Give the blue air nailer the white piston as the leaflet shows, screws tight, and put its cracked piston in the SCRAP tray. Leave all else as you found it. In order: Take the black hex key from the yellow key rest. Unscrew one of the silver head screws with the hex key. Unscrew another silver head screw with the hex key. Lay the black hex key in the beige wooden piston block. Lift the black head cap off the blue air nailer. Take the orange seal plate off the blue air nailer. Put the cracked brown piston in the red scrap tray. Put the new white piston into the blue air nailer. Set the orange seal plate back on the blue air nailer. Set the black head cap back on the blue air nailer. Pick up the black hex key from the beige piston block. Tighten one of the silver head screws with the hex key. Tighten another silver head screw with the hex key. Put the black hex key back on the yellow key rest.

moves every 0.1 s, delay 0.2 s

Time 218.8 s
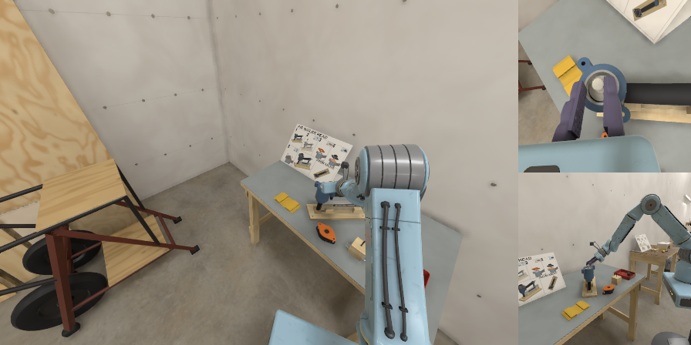C538 R583633401483554582598500521023e562546313

R512528454493492498539
R510538460493491498500
R507547472493492498500
R504553482493492498500
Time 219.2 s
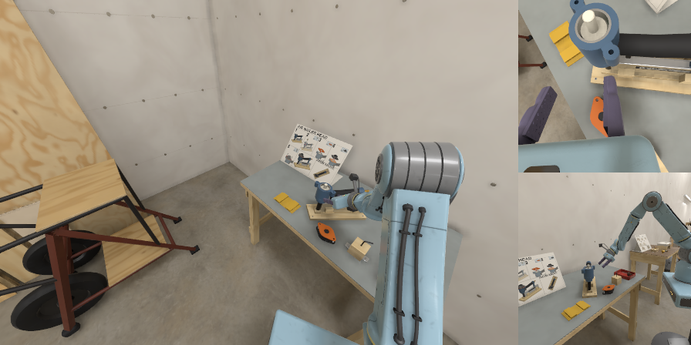C538 R588644382476562574595499532072e569545311

R502555488493492498500
R501552492494493499500
R501543495496495499500
R500534496497497499500
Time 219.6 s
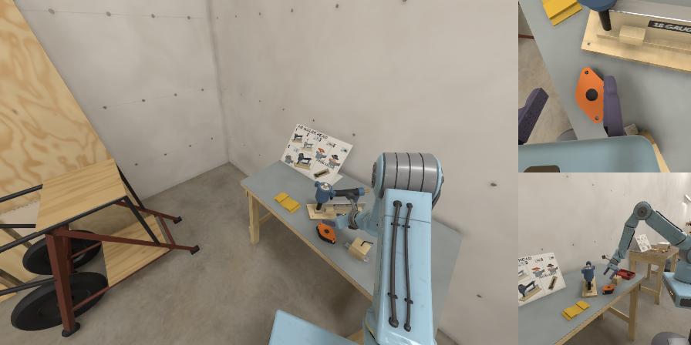C538 R590664376471569566591499541072e574554318

R500526498
R500521499
R500513500
hold
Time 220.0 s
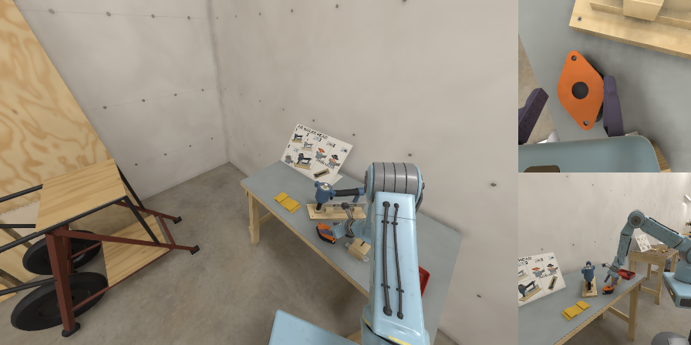C538 R590679375469572562589500545072e578568327

hold
R498502500500498500500
R496505501500497500500
R497506501
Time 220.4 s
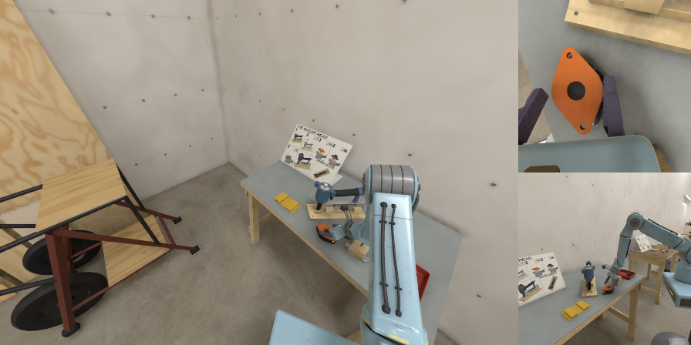C538 R589680375468572562589500546072e578569328

R498506501
R499504500
R499502499
R499500499
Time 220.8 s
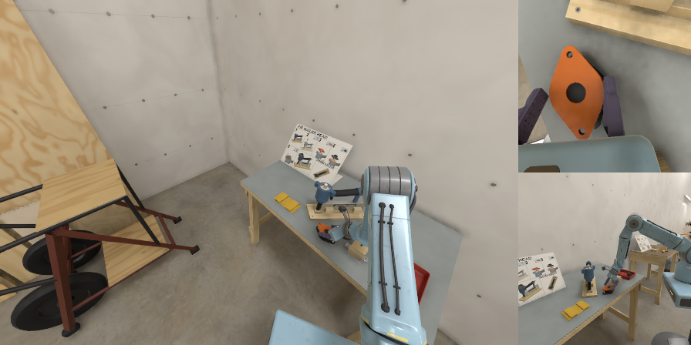C538 R588683376467572562588500547072e578571329

hold
R500500500500499500460
R500500500500499500460
R500500500500500500460
